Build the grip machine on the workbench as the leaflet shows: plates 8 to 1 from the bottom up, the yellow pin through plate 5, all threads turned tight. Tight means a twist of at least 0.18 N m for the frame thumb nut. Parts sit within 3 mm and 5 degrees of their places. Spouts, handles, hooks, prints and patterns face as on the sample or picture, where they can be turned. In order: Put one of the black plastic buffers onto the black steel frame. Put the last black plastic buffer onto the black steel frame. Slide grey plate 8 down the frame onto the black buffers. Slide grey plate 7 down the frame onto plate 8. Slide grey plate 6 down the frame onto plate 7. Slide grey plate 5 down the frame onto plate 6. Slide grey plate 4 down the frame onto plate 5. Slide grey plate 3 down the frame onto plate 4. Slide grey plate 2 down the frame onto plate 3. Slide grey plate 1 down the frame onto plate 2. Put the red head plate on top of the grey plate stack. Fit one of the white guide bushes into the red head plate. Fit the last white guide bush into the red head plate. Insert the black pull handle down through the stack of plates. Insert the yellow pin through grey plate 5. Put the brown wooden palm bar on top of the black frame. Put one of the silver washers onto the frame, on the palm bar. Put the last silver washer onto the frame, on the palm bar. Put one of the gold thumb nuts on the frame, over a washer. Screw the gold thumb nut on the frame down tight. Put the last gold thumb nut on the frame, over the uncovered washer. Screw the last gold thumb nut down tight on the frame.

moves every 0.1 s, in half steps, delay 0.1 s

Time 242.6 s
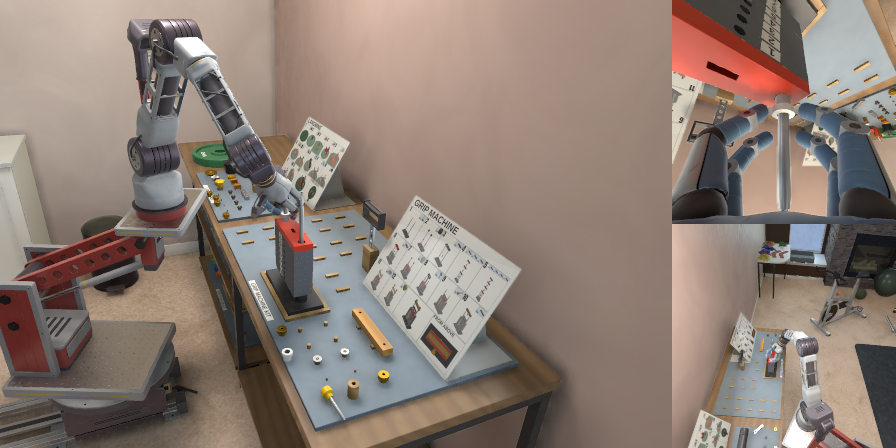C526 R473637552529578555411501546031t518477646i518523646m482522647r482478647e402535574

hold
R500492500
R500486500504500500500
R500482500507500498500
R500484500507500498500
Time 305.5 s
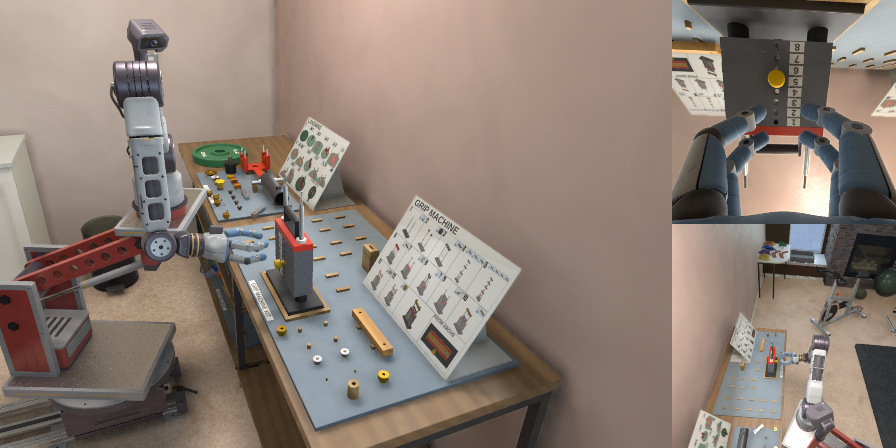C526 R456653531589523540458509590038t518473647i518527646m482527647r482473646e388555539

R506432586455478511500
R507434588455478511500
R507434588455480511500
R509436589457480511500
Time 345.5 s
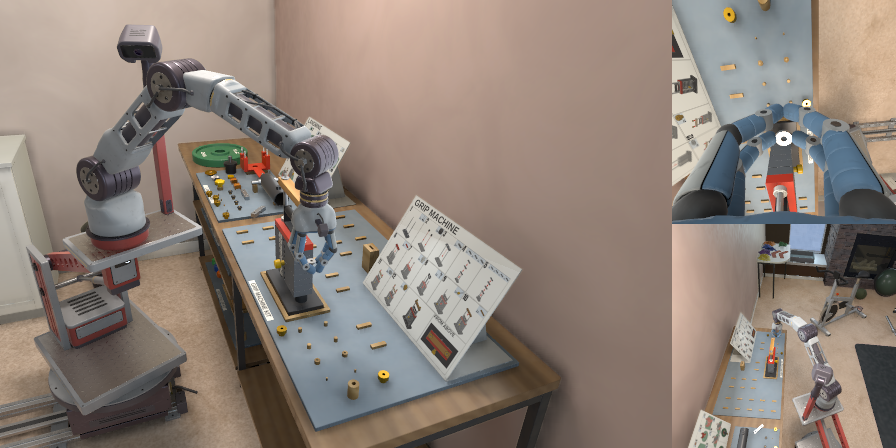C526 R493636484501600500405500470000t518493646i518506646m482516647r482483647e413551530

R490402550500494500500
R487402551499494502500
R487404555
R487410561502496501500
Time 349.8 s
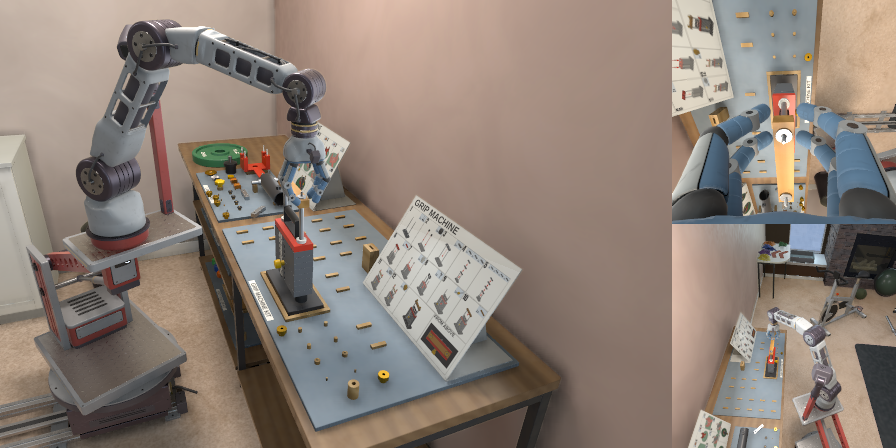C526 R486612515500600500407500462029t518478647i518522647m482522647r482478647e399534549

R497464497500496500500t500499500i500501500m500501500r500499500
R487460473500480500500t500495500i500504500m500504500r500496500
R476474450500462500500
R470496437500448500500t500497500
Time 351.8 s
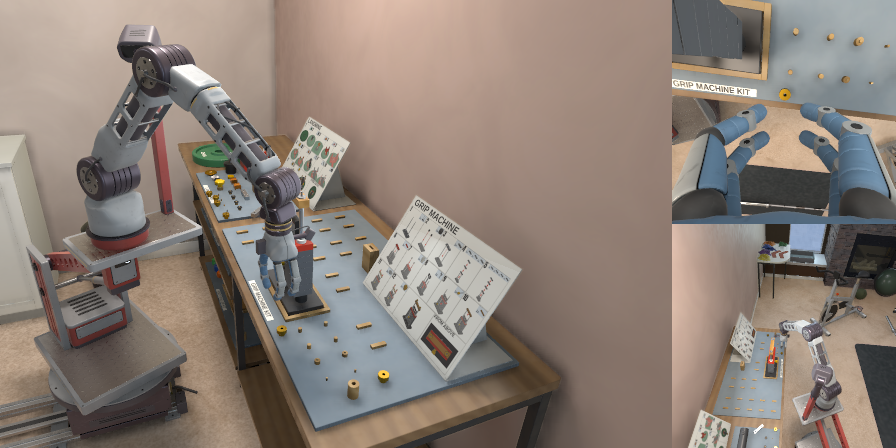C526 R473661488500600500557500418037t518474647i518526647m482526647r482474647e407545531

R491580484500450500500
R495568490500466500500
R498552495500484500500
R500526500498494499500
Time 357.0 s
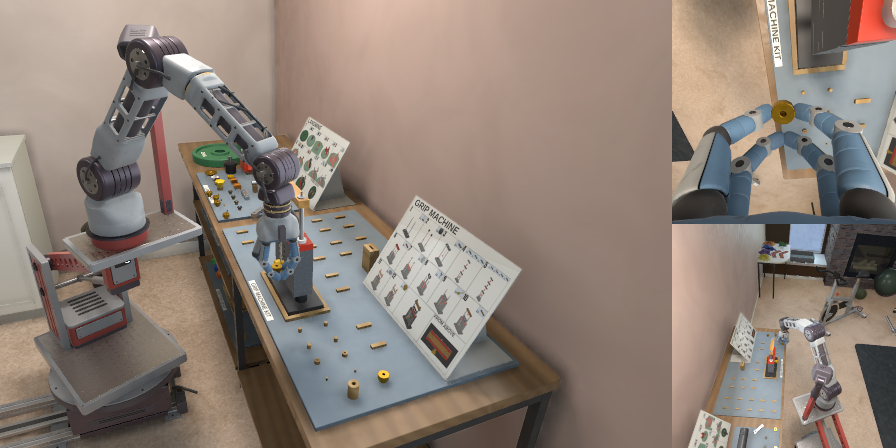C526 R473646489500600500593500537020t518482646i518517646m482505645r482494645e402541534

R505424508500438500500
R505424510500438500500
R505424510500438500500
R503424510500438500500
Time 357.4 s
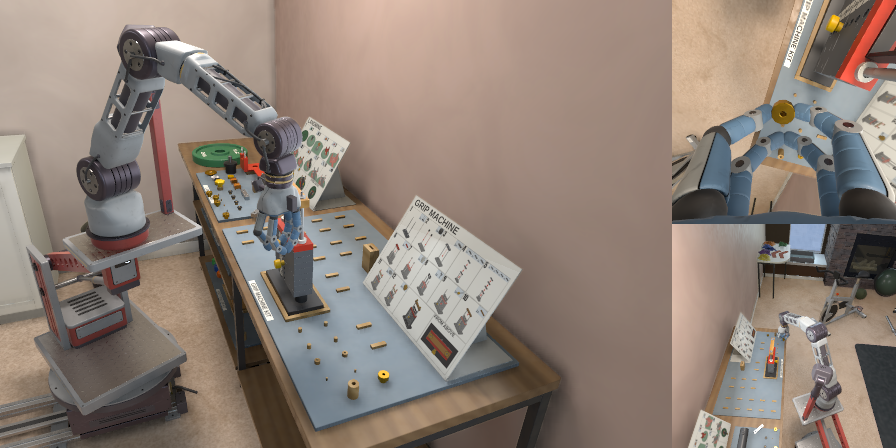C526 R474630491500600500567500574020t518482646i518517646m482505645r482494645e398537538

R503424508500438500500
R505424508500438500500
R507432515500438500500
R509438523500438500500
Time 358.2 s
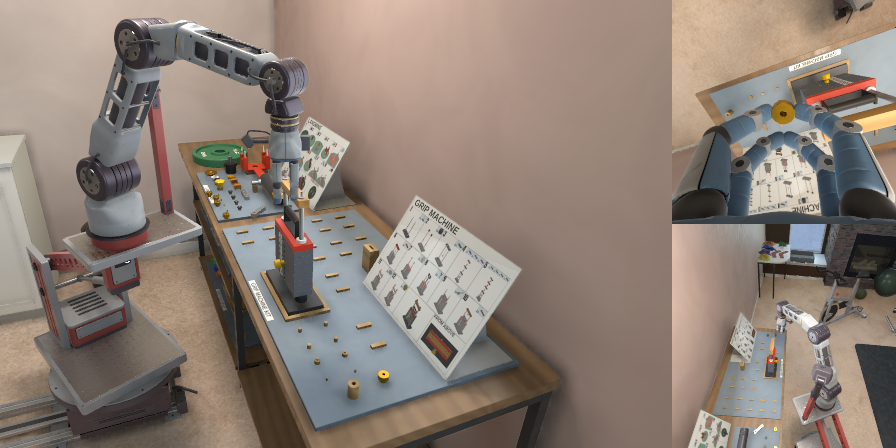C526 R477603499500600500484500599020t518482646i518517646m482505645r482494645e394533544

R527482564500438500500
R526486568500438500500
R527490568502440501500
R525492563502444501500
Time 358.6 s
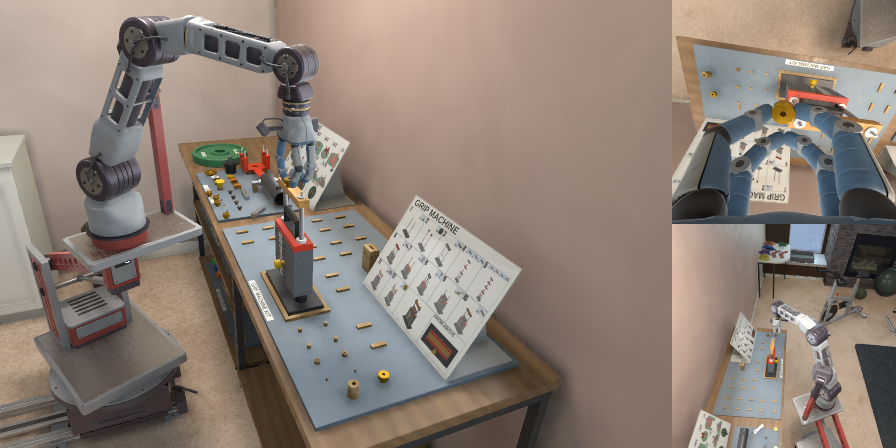C526 R481599510500600500447500585020t518482646i518517646m482505645r482494645e395532549

R519502550500456500500
R513508533501472498500
R507508515501486498500
hold
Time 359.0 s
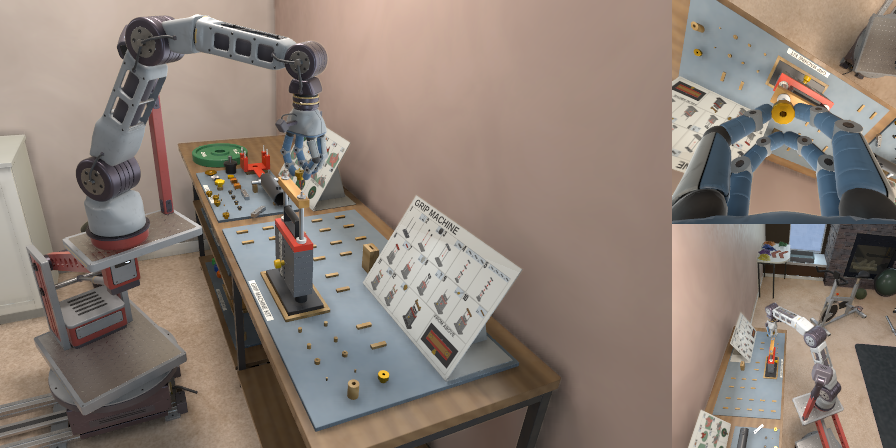C526 R486598522500600500419500559020t518482646i518517646m482505645r482494645e397532552

hold
hold
R500508500
R500518500
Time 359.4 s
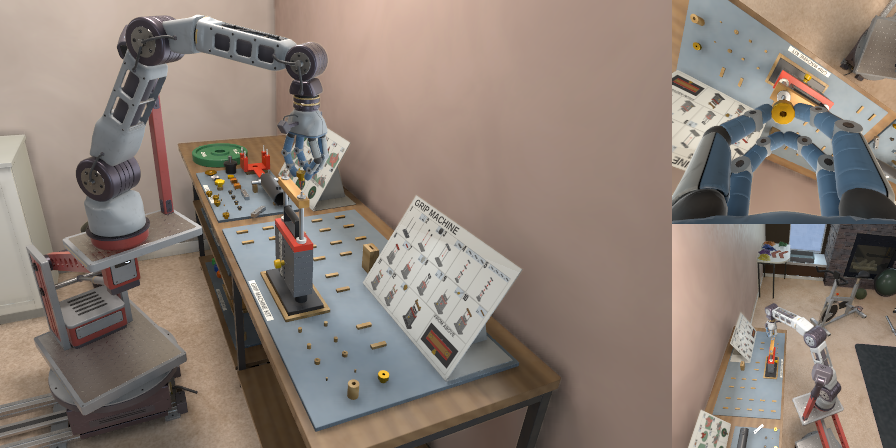C526 R487599523501600500418500557020t518482646i518517646m482505645r482494645e397532553

R500524500499500502500
R500524500
R501524503
R499522502
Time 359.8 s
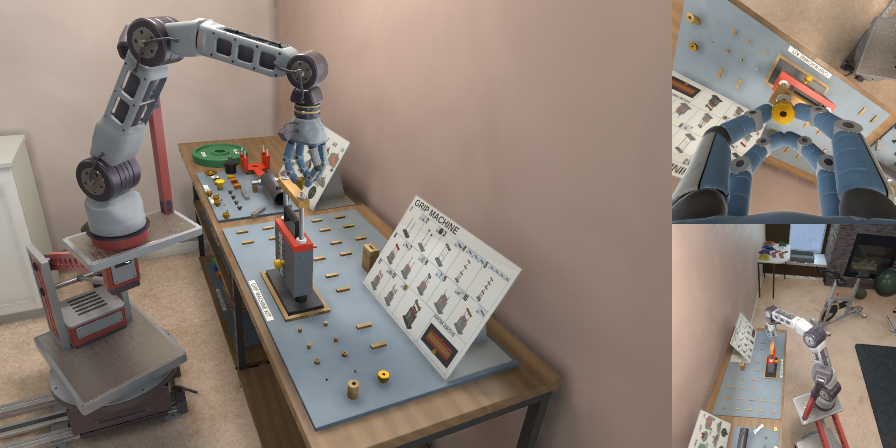C526 R487604523500600500418500557020t518482646i518517646m482505645r482494645e398532553

R500518500
R500514500
hold
hold
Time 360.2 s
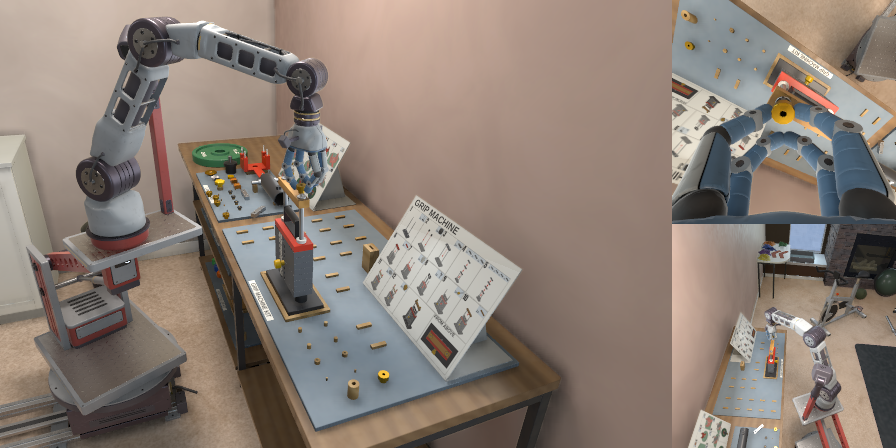C526 R487607523500600500418500557020t518482646i518517646m482505645r482494645e398533553

hold
R500504500
R501508498500508500500
R505506493500548500500
R509500488500594500500
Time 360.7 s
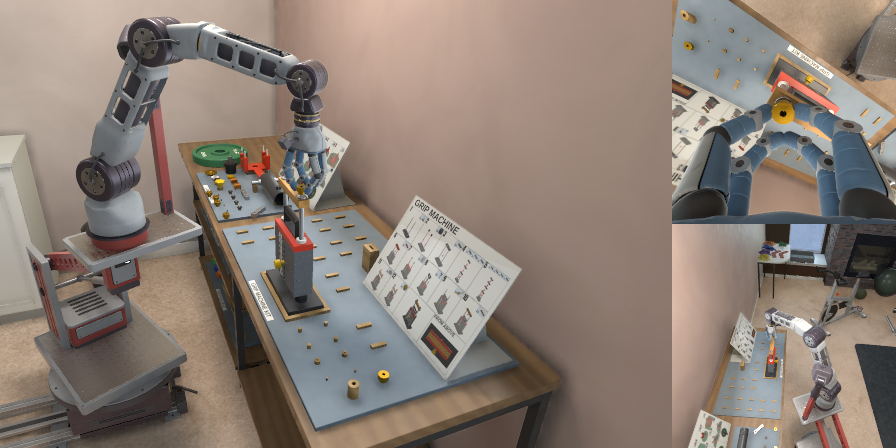C526 R487608523500600500419500559020t518482646i518517646m482505645r482494645e398533553

R510498485500618500500
R507498481500622500500
R502498479500622500500
R499498480499620502500
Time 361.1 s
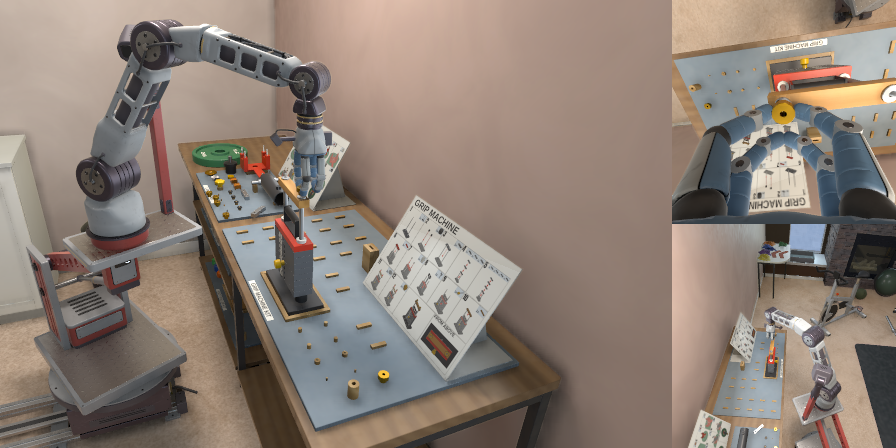C526 R489608520500600500481500598020t518482646i518518646m482505645r482494645e400534551

R494498483499620502500
R491500484500622500500
R486498486500622500500
R485498490500622500500
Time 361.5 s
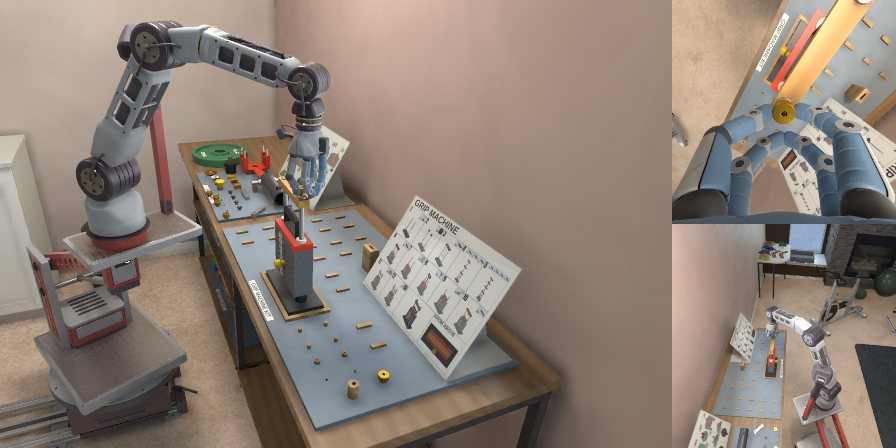C526 R488608517500600500563500577020t518482646i518518646m482505645r482494645e400534550

R483498494500622500500
R482498497500622500500
R482500502500622500500
R483498506500622500500
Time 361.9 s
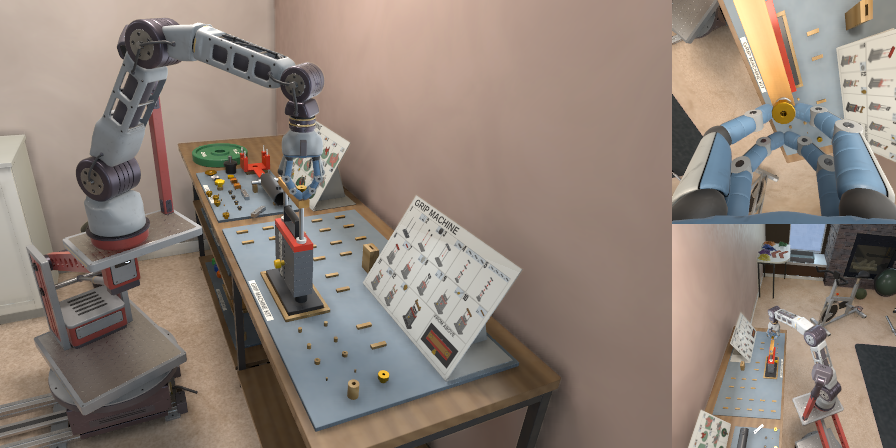C526 R484608515500600500600500501020t518482646i518518646m482505645r482494645e397533549

R484498509502622501500
R487500512502622501500
R490500515500622500500
R492498516500622500500
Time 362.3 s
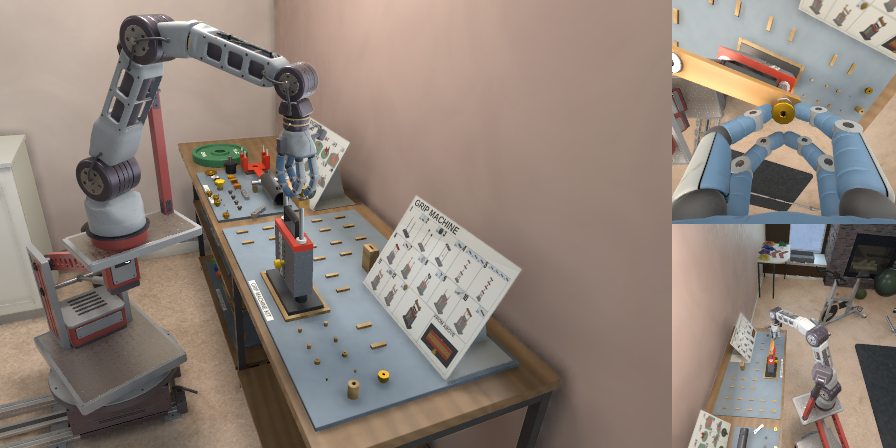C526 R481609517500600500564500423020t518482646i518518646m482505645r482494645e394531551

R497498518500622500500
R502500518500622500500
R504500517500622500500
R509498516500622500500
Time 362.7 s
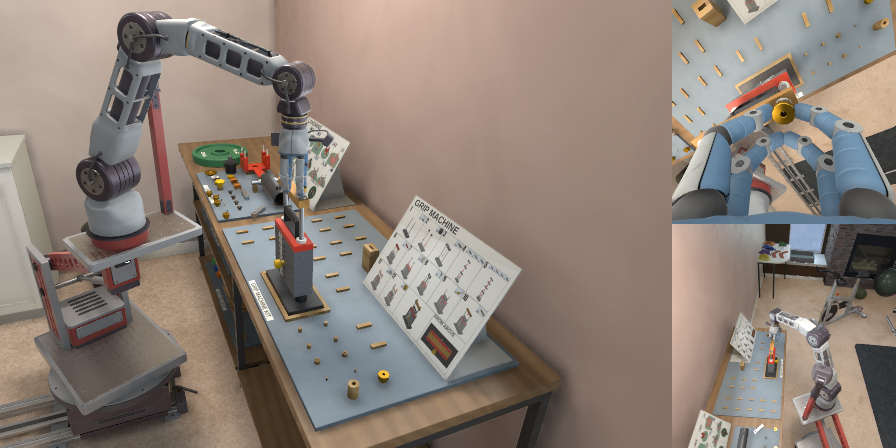C526 R480609520500600500482500402020t518482646i518518646m482505645r482494645e393530553

R512498513500622500500
R515500512500622500500
R516500508500622500500
R518498505500614500500
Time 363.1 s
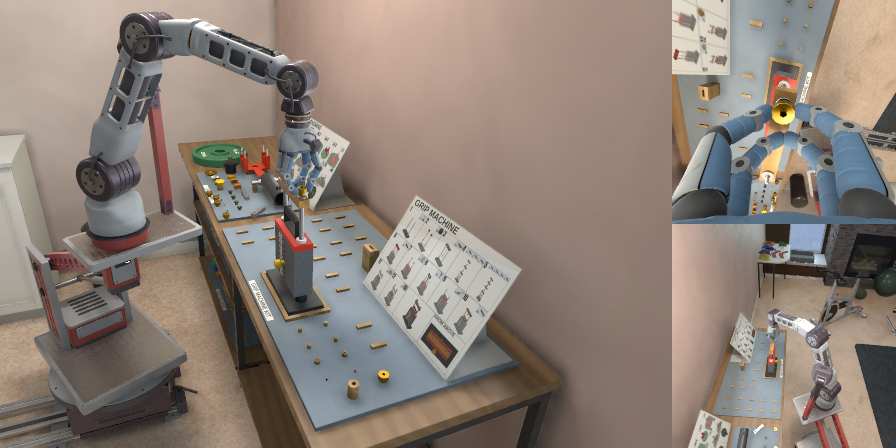C526 R481608523500600500419500441020t518482646i518518646m482505645r482494645e394530553

R511498500500572500500
R504500500500528500500
hold
hold
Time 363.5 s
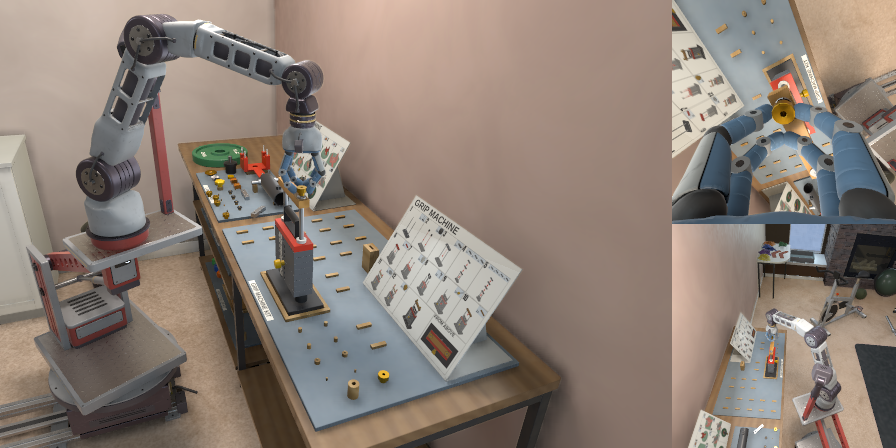C526 R484609524500600500400500503020t518482646i518518646m482505645r482494645e396531553

Rt500511496i500486495m500487494r500513494
Rt500504499i500495499m500495498r500505498
Rt500499500i500501500m500501500r500499500
hold
Rt500499500r500499500
Rt500499500i500500499m500501500
Rt500497500i500503500m500503500r500498500
Rt500493500i500507500m500509500r500491500
Ri500507500m500513500r500487500
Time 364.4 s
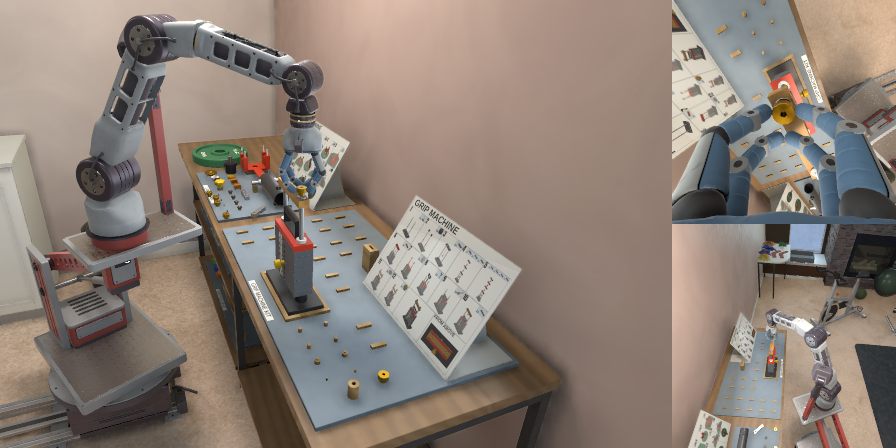C526 R484608524500600500400500503027t518479647i518521646m482508646r482492646e396531553

Rt500497500i500504500m500513501r500487501
Ri500501500m500510501r500491501
Rt500502500i500498500
R498500499500492500500t500503500i500497500
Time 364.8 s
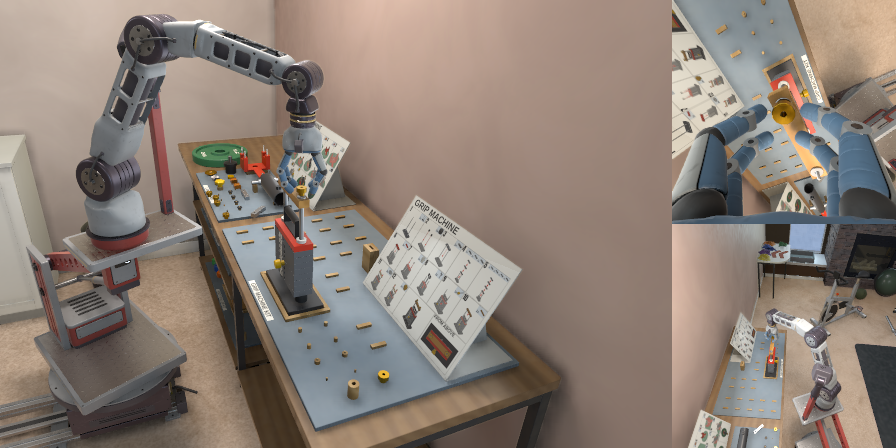C526 R484608524500600500400500503036t518474647i518526647m482522647r482478647e396531553

R492500499500452500500
R486500497500408500500r500499500
R483498494500384500500
R485498490500378500500
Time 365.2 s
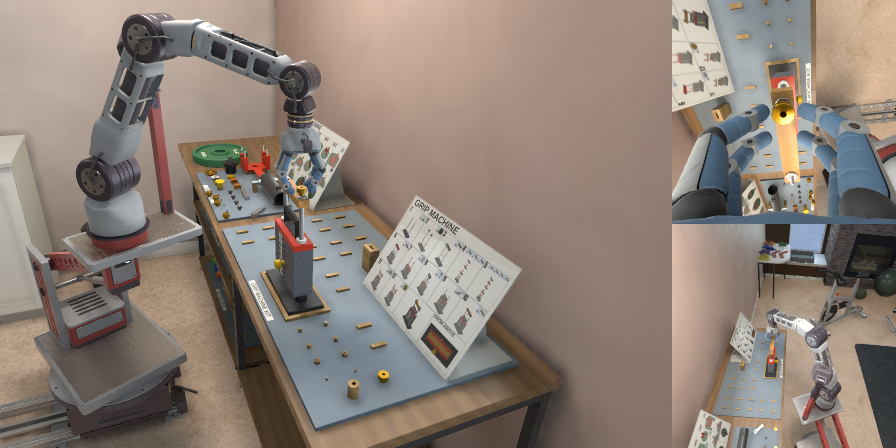C526 R483609524500600500405500470031t518477647i518524646m482523647r482477647e395531553

R488500487500378500500
R490502486500378500500
R494500483500378500500
R498500482500378500500
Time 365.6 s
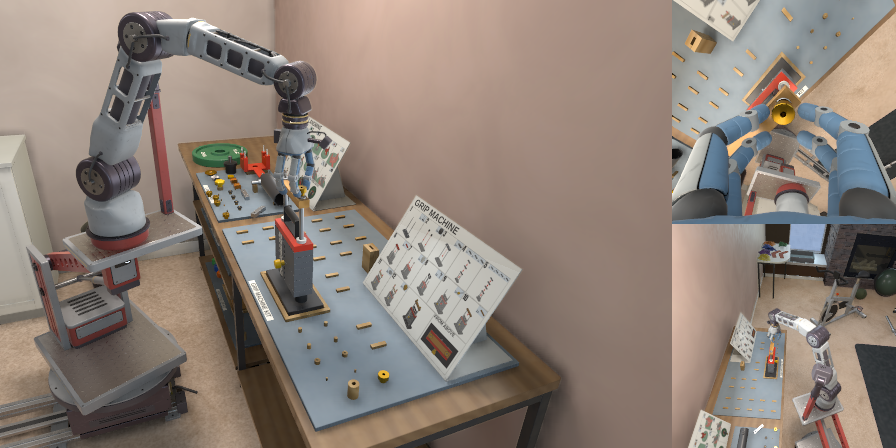C526 R480608521500600500473500404031t518477647i518523646m482523647r482477647e393530553

R503500482500380500500
R505500482500380500500
R508500484500378500500
R514500486502378501500
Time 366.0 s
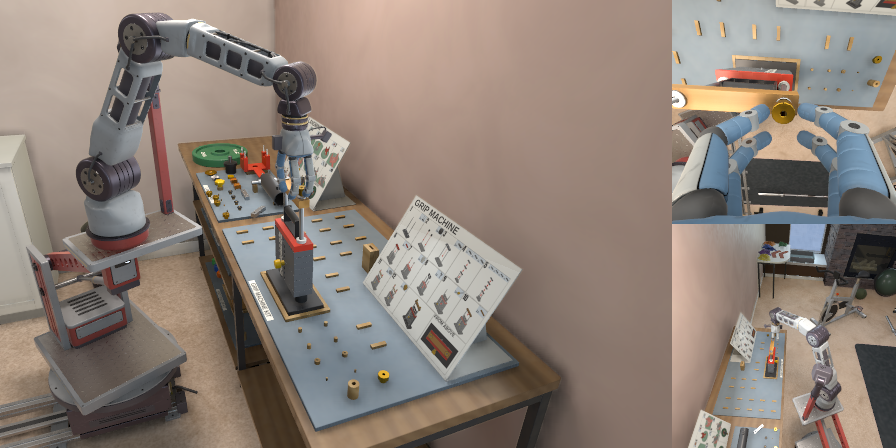C526 R480608517500600500556500417031t518477647i518523646m482523647r482477647e394530551

R516500491502378501500
R517502494500378500500
R518500498501378498500
R519500501501378498500
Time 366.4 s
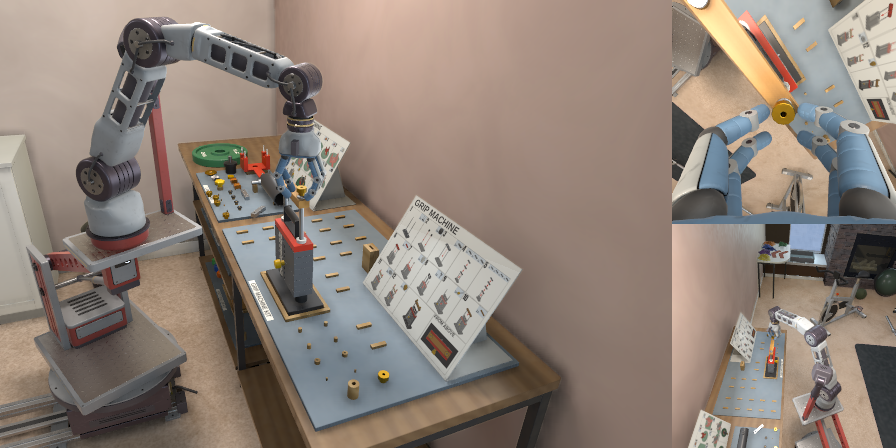C526 R483608515499600500598501479031t518477647i518523646m482523647r482477647e397533550

R518500505500378500500
R515500510500378500500
R514500514500378500500
R510498514500378500500
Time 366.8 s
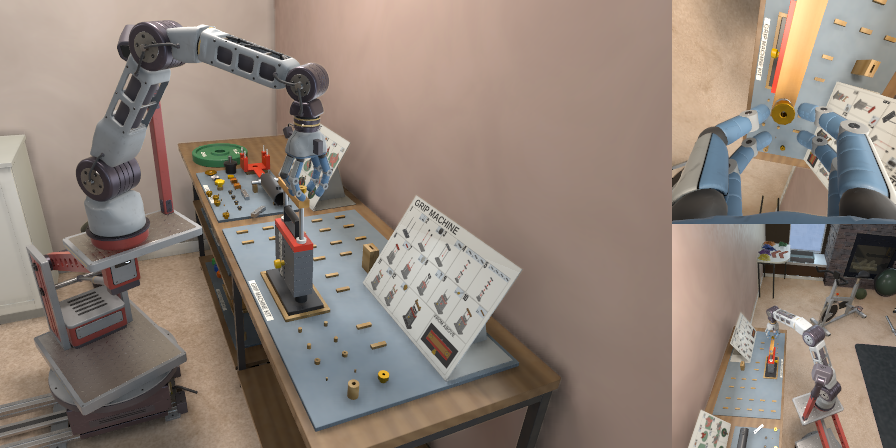C526 R487608516500600500571500570031t518477647i518523646m482523647r482477647e400534549

R507500515500380500500
R504500517501380498500
R499500519501378498500
R495500519500378500500
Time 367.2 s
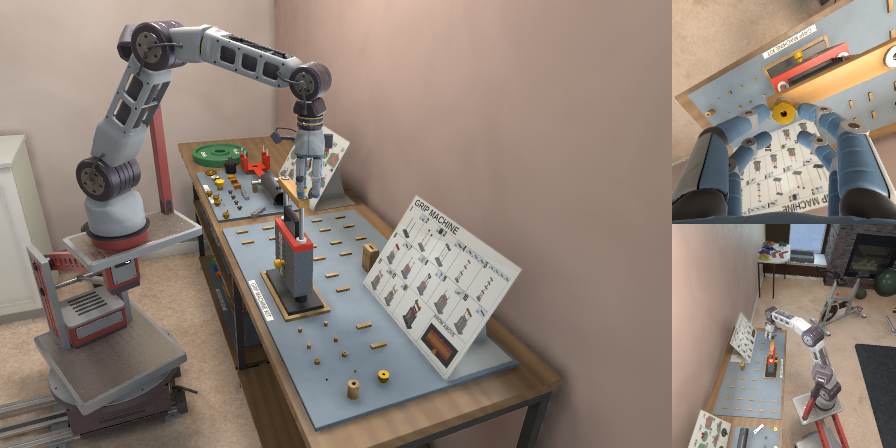C526 R489608520500600500492500600031t518477647i518523646m482523647r482477647e401534551

R492500516500378500500
R491500514500386500500t500502500i500499500m500498500r500502500
R493500508500428500500t500505500i500495500m500495500r500506500
R497500503500472500500t500505500
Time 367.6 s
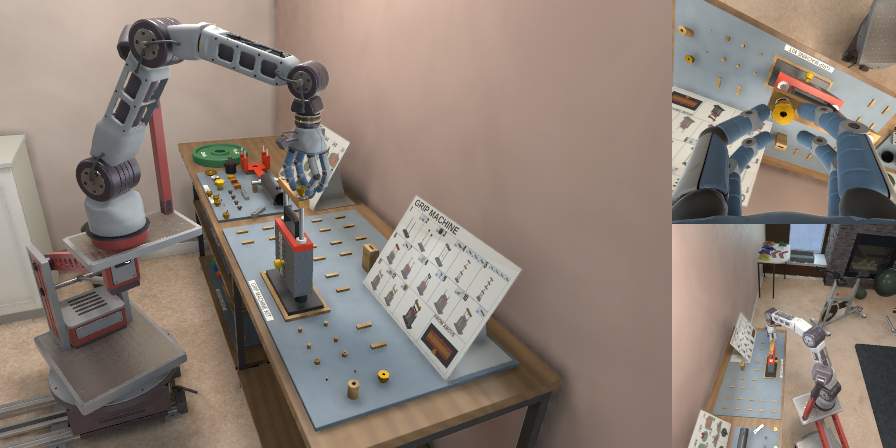C526 R487608523500600500421500561029t518478647i518523646m482523647r482477647e399533552

Rt500505500i500495500m500494500r500506500
Rt501500500i500495500m500494500r500505500
Rt500502500i500499500m500498500r500501500
Rt500507497i500492497m500493497r500507497
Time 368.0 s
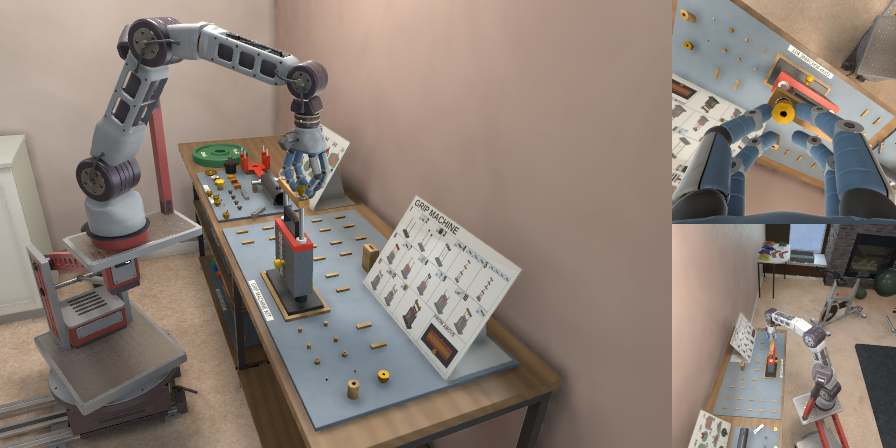C526 R487608523500600500418500557023t518481647i518519647m482517647r482483647e398533553

Rt500513495i500485494m500487494r500514494
R501500498500508500500t500516494i500480492m500482492r500518492
R505500493500548500500m500487494
R509500488500594500500t500516494i500480492m500491496
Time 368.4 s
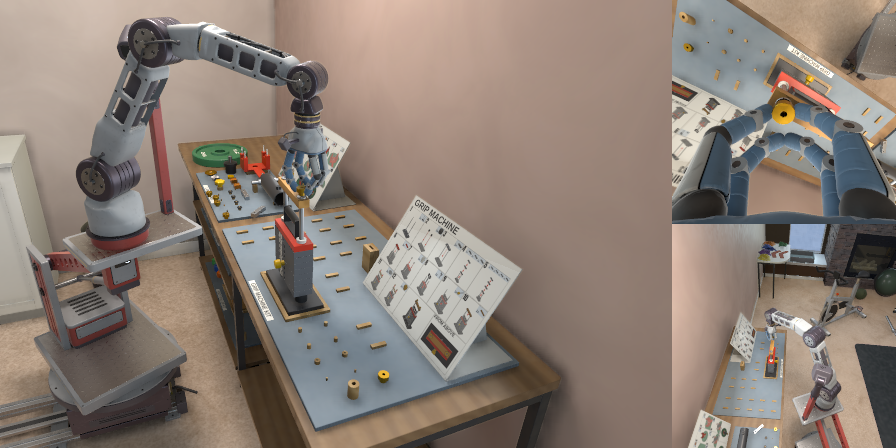C526 R487608523500600500419500559020t518482647i518518646m482506643r482494643e398533552

R510500485500618500500r500509496
R506500483500622500500
R503500482500622500500
R498500482500620500500
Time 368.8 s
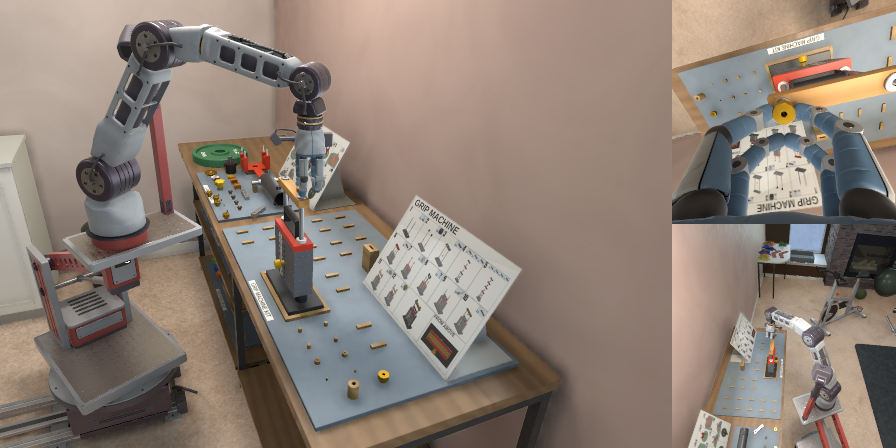C526 R489608520500600500492500600020t518483647i518518646m482506642r482494643e400534551

R494500483499620502500
R490500486499622502500
R488500487500622500500
R485500490500622500500
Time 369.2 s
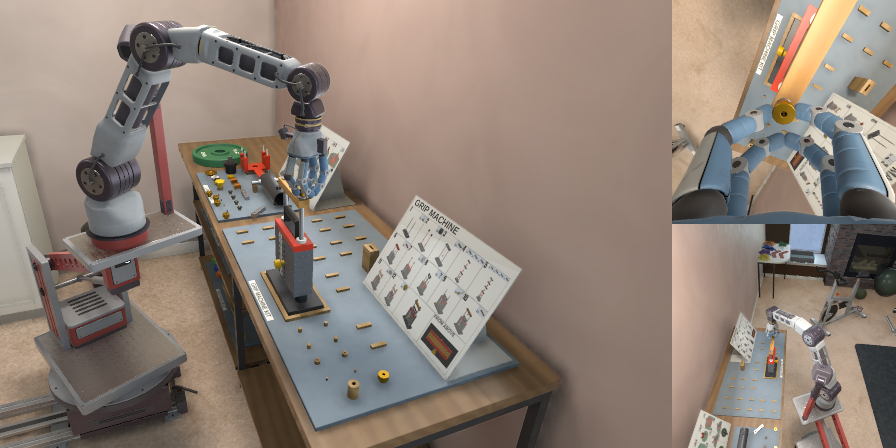C526 R487609516500600500571500570020t518483647i518518646m482506642r482494643e400534550

R483500494500622500500
R482500497500622500500
R482500502500622500500
R483500504500622500500
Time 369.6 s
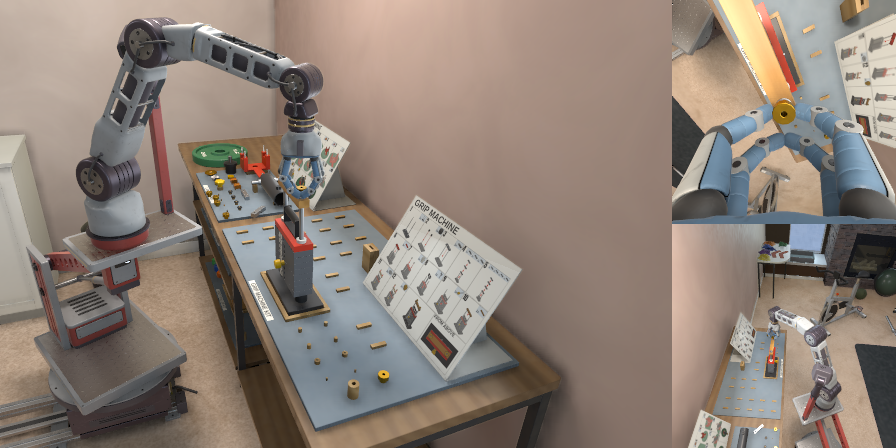C526 R484609515500600500600500501020t518483647i518518646m482506642r482494643e397533549

R484500509500622500500
R487500512500622500500
R490500515500622500500
R494500517500622500500
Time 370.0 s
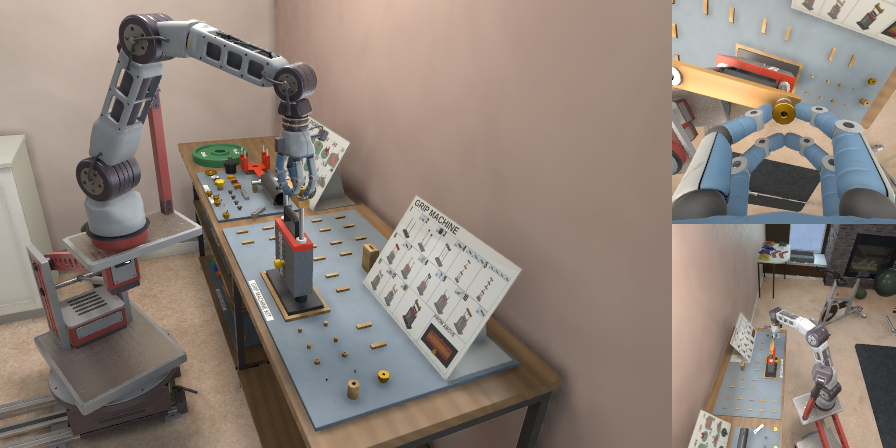C526 R481609517500600500564500424020t518483647i518518646m482506642r482494643e394531551

R495500518500622500500
R500500517502622501500
R504500517502622501500
R509500516499622502500
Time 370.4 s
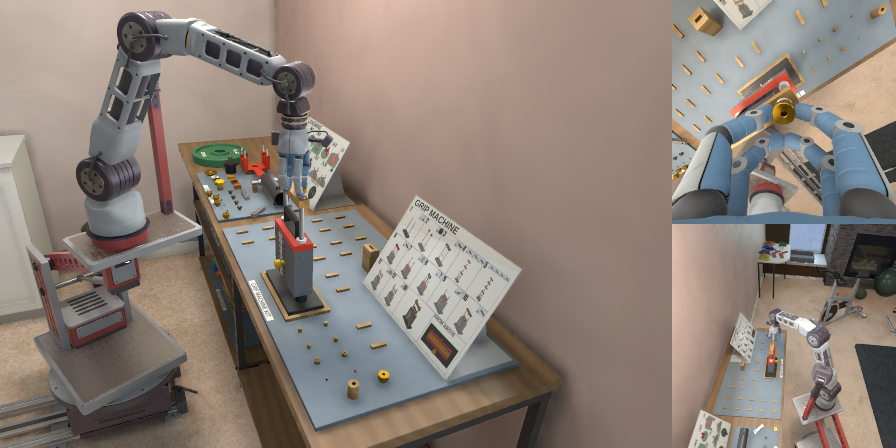C526 R480609521500600500472500404020t518483647i518518646m482506642r482494643e393530553

R512500513499622502500
R515500512500622500500
R516500508500622500500
R516500504500614500500
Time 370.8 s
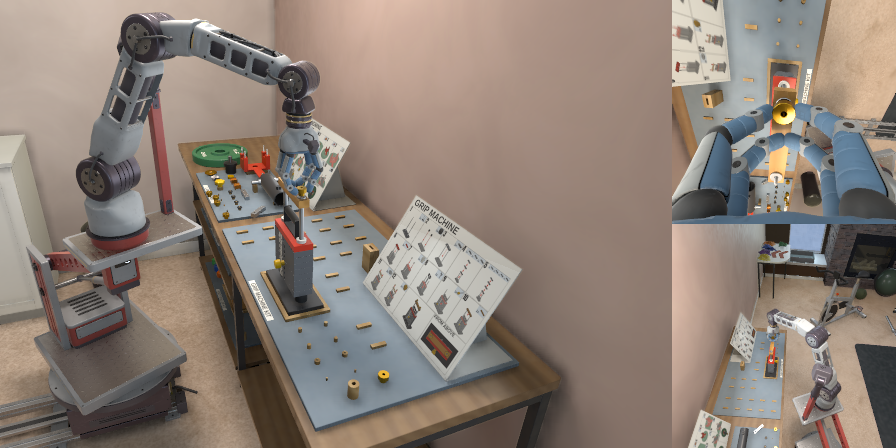C526 R482609524500600500408500460020t518483647i518518646m482506642r482494643e394530553

R510500502500574500500
hold
hold
R500500500500500500500
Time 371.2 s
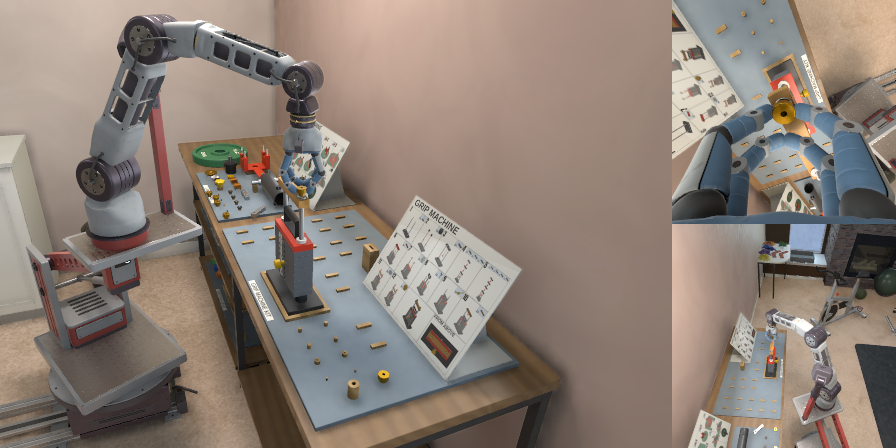C526 R484609524500600500400500503021t518482647i518519646m482507643r482494643e396531553

Rt500511496i500484494m500494497r500507497
Rt500504499i500494498m500498499r500502499
Rt500499500i500501500m500501500r500499500
hold
Rt500499500m500501500r500499500
Ri500501500m500501500r500499500
Rt500497500i500503500m500503500r500497500
Rt500494500i500506500m500509502r500490502
Ri500505500m500512503r500488503
Rt500498500i500502500m500511503r500488503
Ri500499500m500508502r500492502
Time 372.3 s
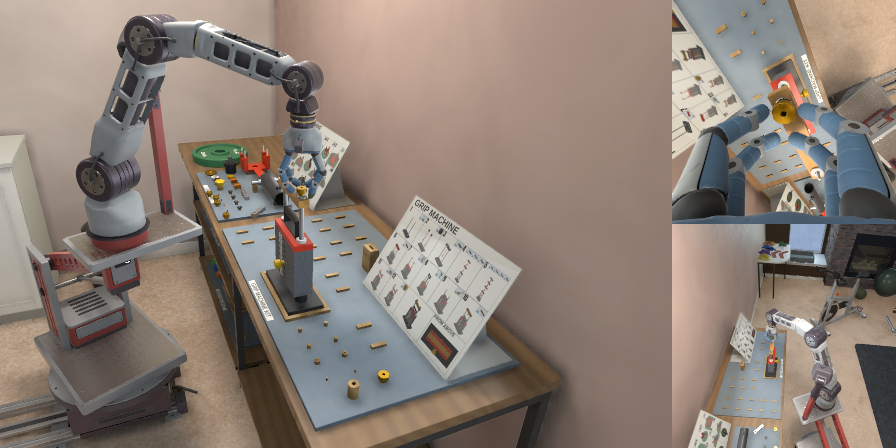C526 R484609524500600500400500503033t518475647i518524647m482515644r482485644e396531553

Rt500502499r500495501
R498500499500492500500m500503501
R492500499500452500500
R486500497500408500500
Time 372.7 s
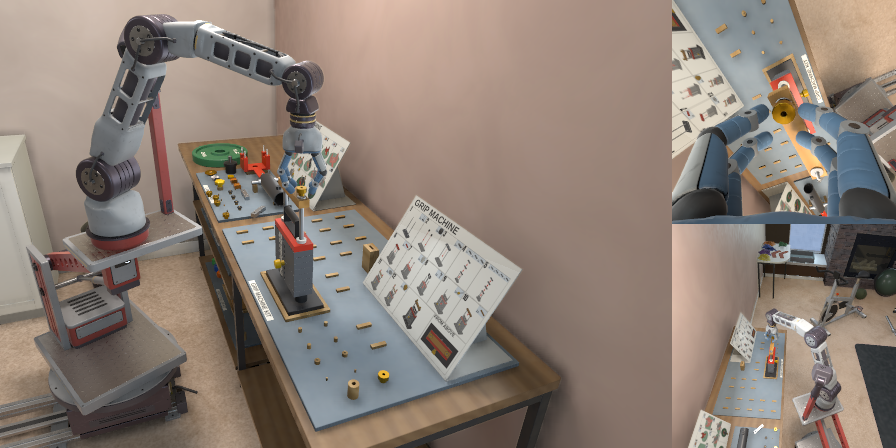C526 R484609524500600500400500501032t518477646i518524647m482522646r482478646e396531553

R483498494500384500500
R485498490500378500500
R486500486501378498500
R491502484501378498500
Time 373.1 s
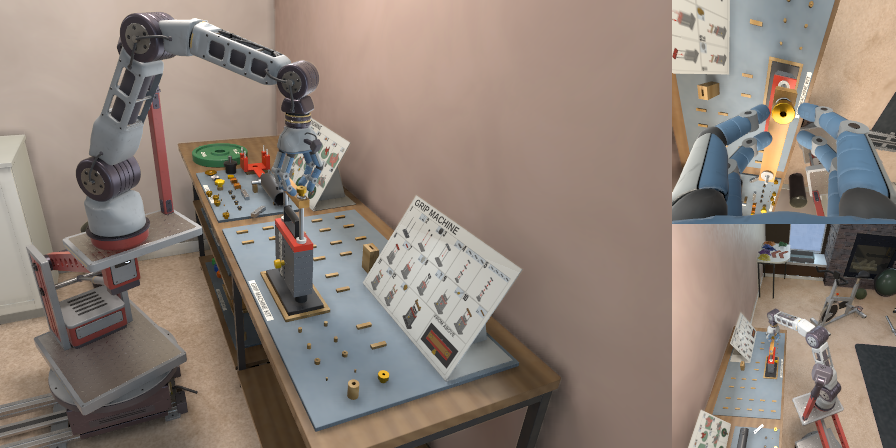C526 R481608523500600500426500432031t518477646i518524647m482523647r482477646e394530553

R494500483500378500500
R498500482500378500500
R501500481500378500500
R506500483500378500500
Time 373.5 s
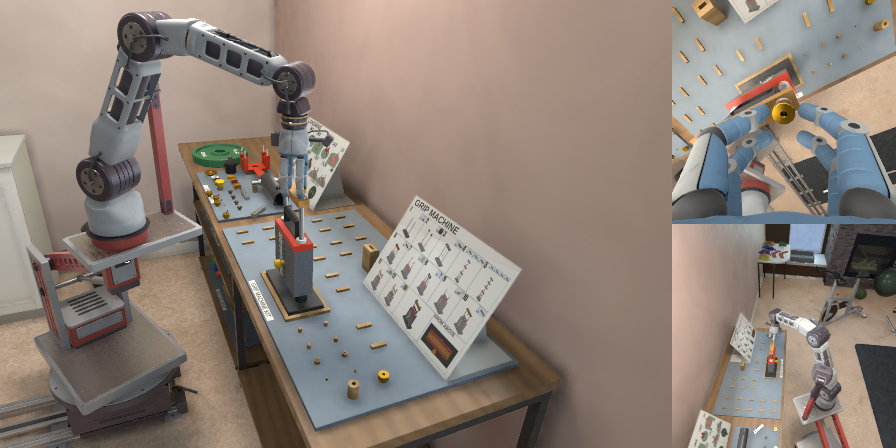C526 R480609519500600500505500400031t518477646i518524647m482523647r482477646e393530552

R510500485500380500500
R513500488500380500500
R514500490500378500500
R517500494500378500500
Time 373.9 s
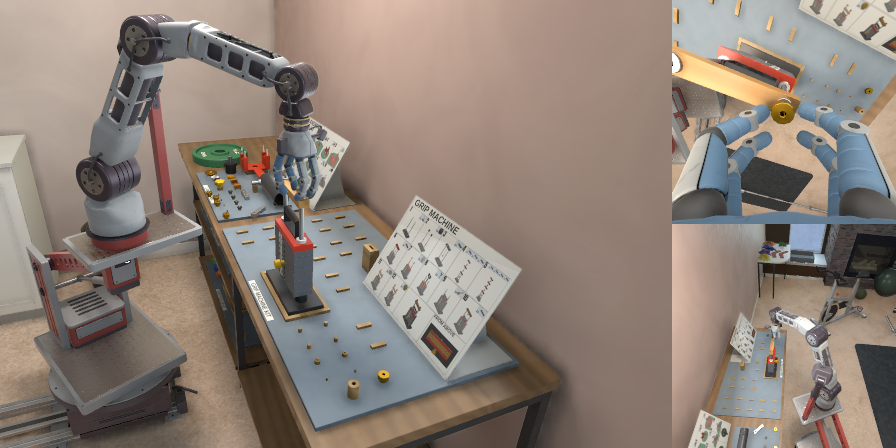C526 R481609516500600500580500439031t518477646i518524647m482523647r482477646e395531550

R519500496501378498500
R519500501501378498500
R518500505500378500500
R515500510500378500500
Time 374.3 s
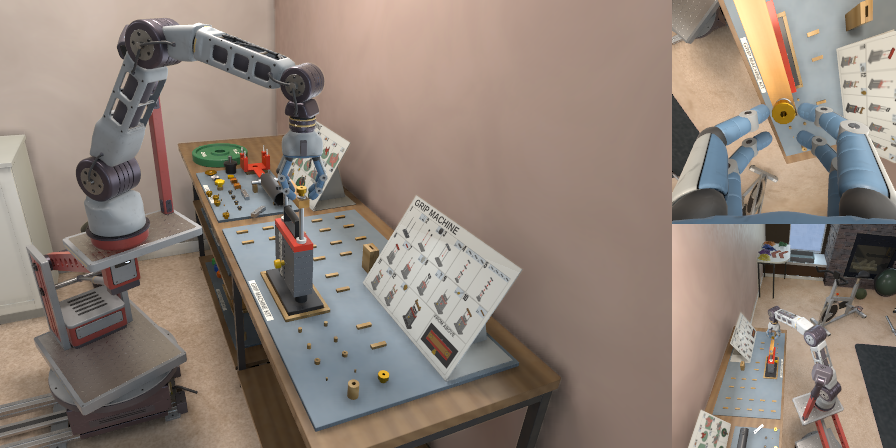C526 R485609515500600500597500523031t518477646i518524647m482523647r482477646e398533549

R512500513500378500500
R511500515500380500500
R509500516500380500500
R504500519500378500500
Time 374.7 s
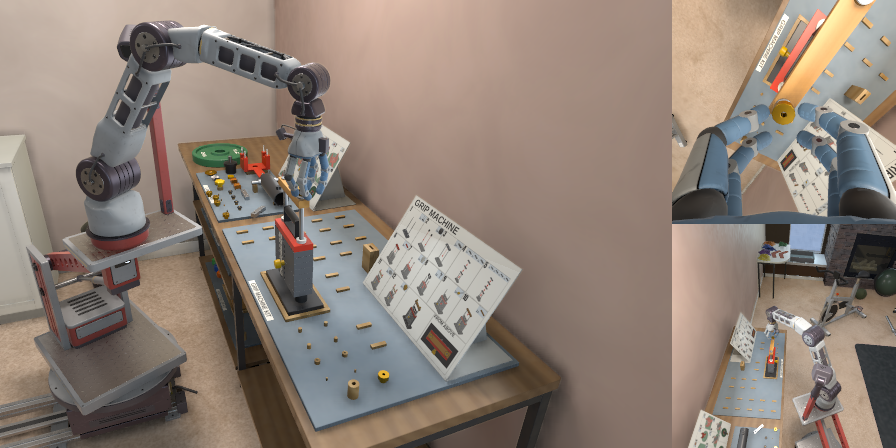C526 R488609517500600500554500584031t518477646i518524647m482523647r482477646e401535550

R497500518501378498500
R495500518501378498500
R492500516500378500500
R491500514500386500500t500501500i500498500m500498500r500501500
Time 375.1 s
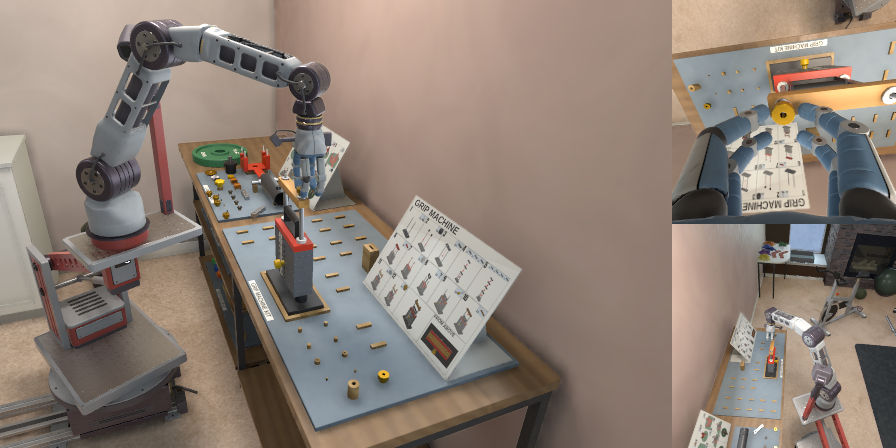C526 R488609521500600500460500592031t518477646i518524647m482523647r482477646e400534551

R493500508500428500500t500504500i500495500m500495500r500504500
R497500503500472500500t500508500
Rt500504500i500495500m500494500r500504500
Rt500499500i500495500m500494500r500505500
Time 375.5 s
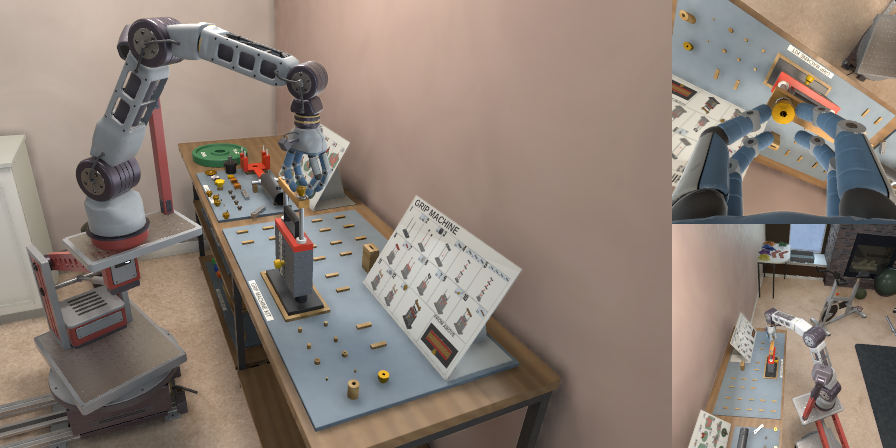C526 R487609523500600500418500557024t518480646i518520647m482520647r482480646e398533553

Ri500499500
Rt500501500i500498500m500499500r500501500
Rt500507498i500491497m500493497r500506498
Rt500513496i500483493m500486493r500513494
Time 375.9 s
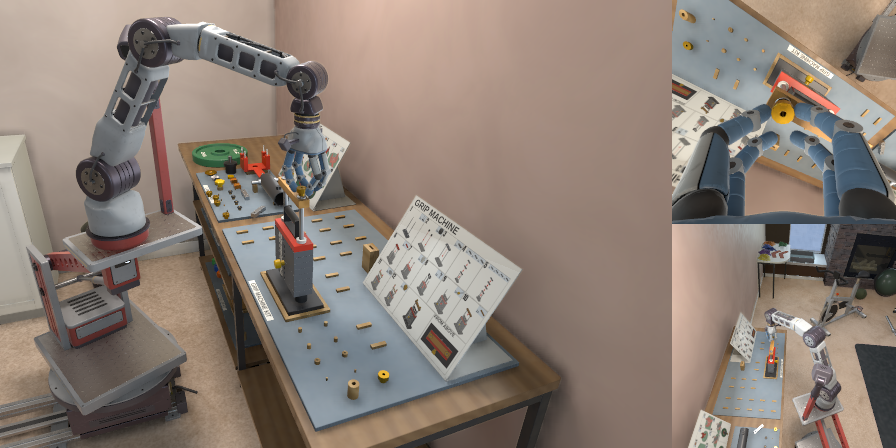C526 R487609523500600500418500557024t518479647i518519647m482514647r482484646e398533553

Rt500515494i500479490m500482491r500517492
R501500498500508500500i500479491m500487494r500513494
R505500493500548500500t501515495
R509500488500594500500
